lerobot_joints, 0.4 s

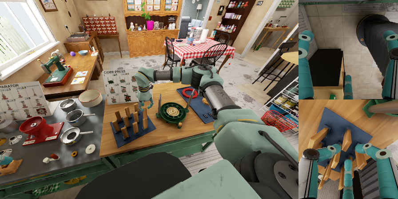R joints 89 32 -98 89 -120 97 20, 543 -171 163, 0 0 -100, -99 -12 0, 35, tips 0 -26 147, 22 13 146, -22 13 146. L joints 102 80 -69 131 -126 148 -73, 293 380 363, 0 0 -100, 36 -93 0, 142, tips 0 82 147, 71 -41 147, -71 -41 147. Torso joints 429. Base. Head -22 43. Camera 103 -29 669, 68 -27 -69, -37 -93 0
{"right_j1.pos": 89.2, "right_j2.pos": 32.2, "right_j3.pos": -98.4, "right_j4.pos": 89.3, "right_j5.pos": -120.3, "right_j6.pos": 97.5, "right_j7.pos": 20.4, "right_grip.pos": 25, "right_thumb_x.pos": 0.0, "right_thumb_y.pos": -25.9, "right_thumb_z.pos": 146.7, "right_index_x.pos": 22.0, "right_index_y.pos": 12.8, "right_index_z.pos": 146.2, "right_middle_x.pos": -22.2, "right_middle_y.pos": 12.6, "right_middle_z.pos": 146.4, "left_j1.pos": 102.3, "left_j2.pos": 80.2, "left_j3.pos": -69.3, "left_j4.pos": 131.0, "left_j5.pos": -125.9, "left_j6.pos": 148.1, "left_j7.pos": -73.3, "left_grip.pos": 100, "left_thumb_x.pos": 0.0, "left_thumb_y.pos": 82.0, "left_thumb_z.pos": 146.6, "left_index_x.pos": 71.1, "left_index_y.pos": -41.0, "left_index_z.pos": 146.5, "left_middle_x.pos": -71.1, "left_middle_y.pos": -41.0, "left_middle_z.pos": 146.5, "t1.pos": 428.5, "forward.pos": 0.0, "left.pos": 0.0, "turn_left.pos": 0.0, "pan.pos": -21.6, "tilt.pos": 43.2}

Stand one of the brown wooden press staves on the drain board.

{"right_j1.pos": 87.6, "right_j2.pos": 32.2, "right_j3.pos": -98.6, "right_j4.pos": 89.2, "right_j5.pos": -121.3, "right_j6.pos": 96.0, "right_j7.pos": 21.4, "right_grip.pos": 25, "right_thumb_x.pos": 0.0, "right_thumb_y.pos": -26.0, "right_thumb_z.pos": 146.7, "right_index_x.pos": 22.5, "right_index_y.pos": 13.5, "right_index_z.pos": 147.0, "right_middle_x.pos": -22.9, "right_middle_y.pos": 13.4, "right_middle_z.pos": 147.1, "left_j1.pos": 102.3, "left_j2.pos": 80.2, "left_j3.pos": -69.3, "left_j4.pos": 131.0, "left_j5.pos": -125.9, "left_j6.pos": 148.1, "left_j7.pos": -73.3, "left_grip.pos": 100, "left_thumb_x.pos": 0.0, "left_thumb_y.pos": 82.0, "left_thumb_z.pos": 146.6, "left_index_x.pos": 71.1, "left_index_y.pos": -41.0, "left_index_z.pos": 146.5, "left_middle_x.pos": -71.1, "left_middle_y.pos": -41.1, "left_middle_z.pos": 146.5, "t1.pos": 428.5, "forward.pos": 0.0, "left.pos": 0.0, "turn_left.pos": 0.0, "pan.pos": -21.6, "tilt.pos": 43.2}
